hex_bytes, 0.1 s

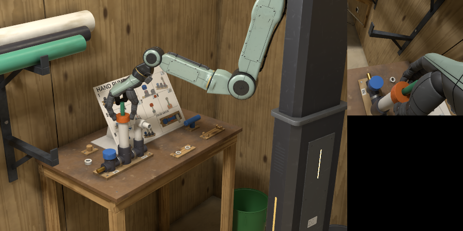R -198 807 1867, 0 100 -1, -100 0 6, 45, tips 20 23 148, 31 87 150, 8 87 150, -14 51 68. Base. Camera 1801, 0 40 92, 100 0 0

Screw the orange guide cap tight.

8008008007FC7FA97FBCD800800800800800800800800800800800800800800800
